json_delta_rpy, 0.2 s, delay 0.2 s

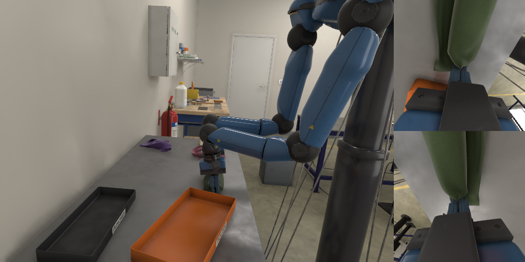R 392 -190 20, -17 1 -99, 99 -2 -17, 7. L 397 14 20, -17 0 -99, -98 3 17, 6. Base. Camera 442 892 469, 4 -97 -24, -100 -6 5

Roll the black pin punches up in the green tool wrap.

{"right": {"position": {"x": 7.4, "y": -0.5, "z": -0.3}, "rotation": {"roll": 0.2, "pitch": 3.2, "yaw": 0.0}, "grip": 0.05}, "left": {"position": {"x": 7.3, "y": -0.5, "z": -0.2}, "rotation": {"roll": 0.1, "pitch": 3.3, "yaw": 0.0}, "grip": 0.03}}
